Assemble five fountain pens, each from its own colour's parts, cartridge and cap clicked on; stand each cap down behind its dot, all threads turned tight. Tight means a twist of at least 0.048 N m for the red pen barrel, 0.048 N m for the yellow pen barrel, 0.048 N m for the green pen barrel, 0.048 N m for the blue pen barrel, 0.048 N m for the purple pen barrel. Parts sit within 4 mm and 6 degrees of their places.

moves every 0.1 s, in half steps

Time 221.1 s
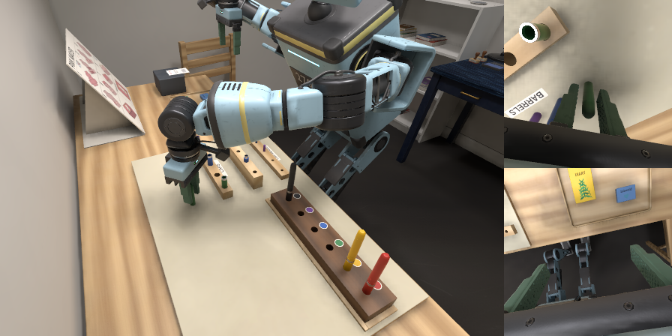C539 R483574510501600500454501589110e464539583 L467623375500600500468500405026e543557375

hold
L500500500500500500474
hold
hold
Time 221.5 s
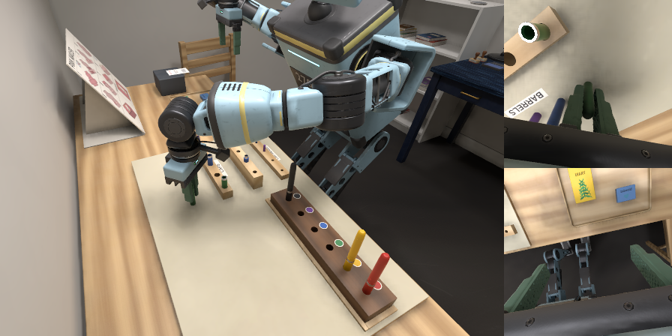C539 R483574510501600500454501589110e464539583 L467623375500600500468500405013e543557375

hold
hold
hold
L499484498
L499466498
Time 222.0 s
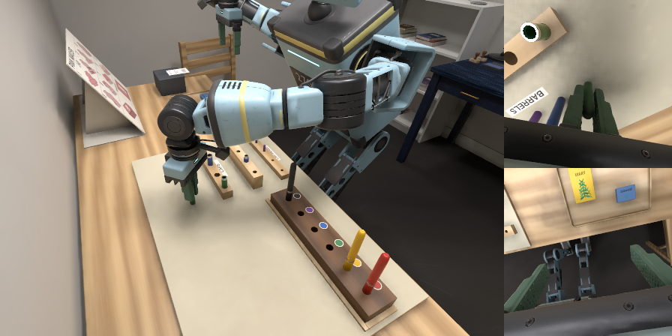C539 R483574510501600500454501589110e464539583 L467621375500600500468500405013e543557375

L500440500
L502422503500498500500e506458505
L507418515500486500500
L513434533500470500500
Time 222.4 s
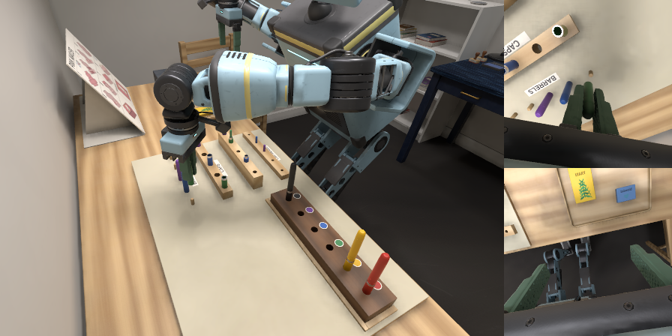C539 R483574510501600500454501589110e464539583 L468605377500600500475500403013e544549376

L519460548502444499500e517458502
L522478559502422499500e515460503
L526490566502412499500e517466502
L528492569502410499500
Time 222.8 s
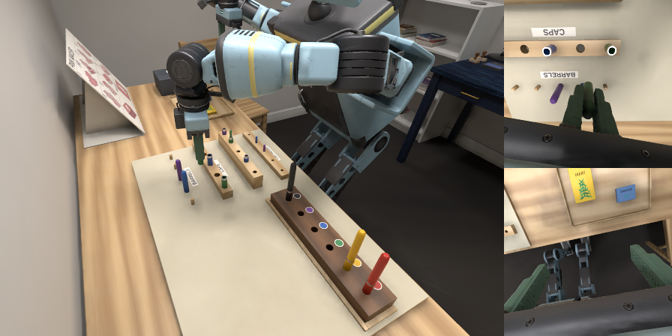C539 R483574510501600500454501589110e464539583 L472601390500600500531500405013e548540376

L529492571502410499500
L529490574502410499500
L529490574502408499500
L529492574502406499500e503460520
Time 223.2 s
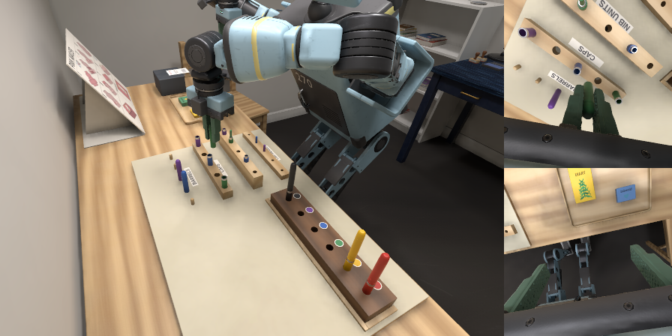C539 R483574510501600500454501589110e464539583 L479599406500600500584500445013e550534378

L530492575502406499500e501454527
L530490575500406500500
L530490575500404500500
L527494568502410499500e495472526
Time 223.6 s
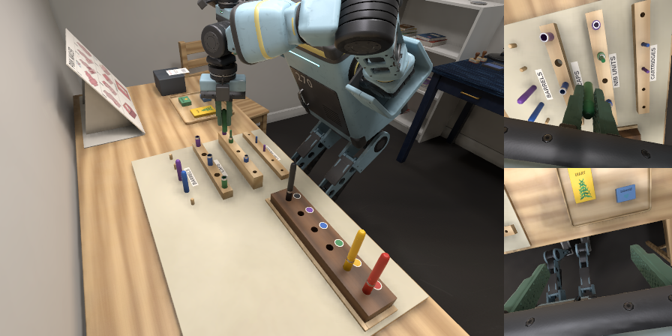C539 R483574510501600500454501589110e464539583 L485597422499600499599501512013e550524385

L521498554502424499500e493494510
L514506537502446499500e491504505
L509518521502474499500e491508502
L504520512
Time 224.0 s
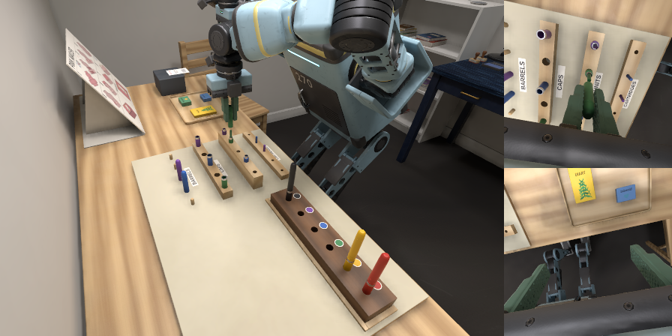C539 R483575510501600500454501589110e464539583 L488598429500600500591500542013e548523386

L501512504
hold
hold
hold
L500506500500480500500
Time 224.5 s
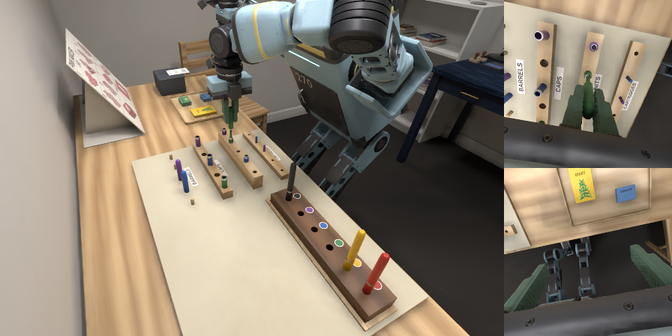C539 R483574510501600500454501589110e464539583 L488600430500600500591500542013e547524386

L500514500500464500500
L500524500500474500500
L500528500500490500500
L500524500
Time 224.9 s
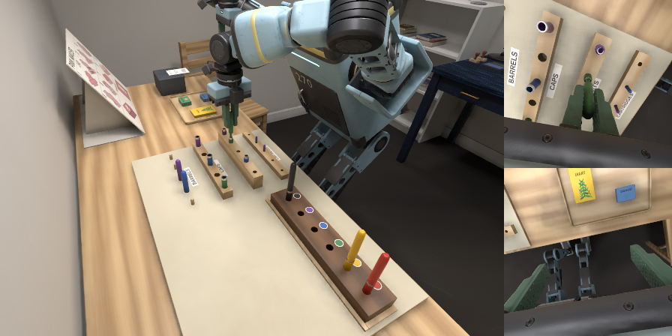C539 R483574510501600500454501589110e464539583 L488604430500600500582500558013e546524387

L500516500
L500508500
hold
hold
L498502501
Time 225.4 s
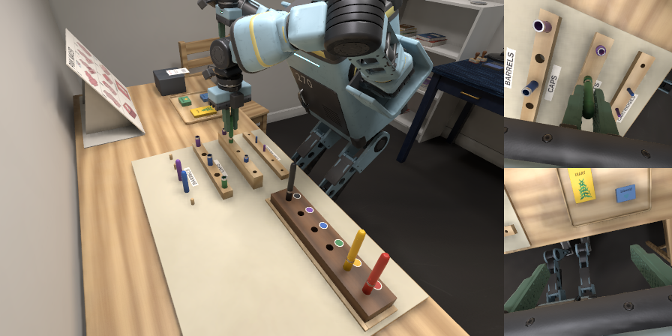C539 R483574510501600500454501589110e464539583 L488607430500600500582500558013e546525387

L498504501
L498506501
L500506500
L500508500
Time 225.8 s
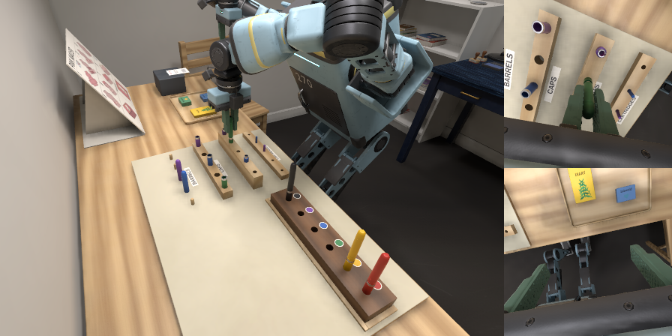C539 R483574510501600500454501589110e464539583 L487608430500600500582500558013e545526387

L500510500
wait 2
L500506500
L500502500
L500496500
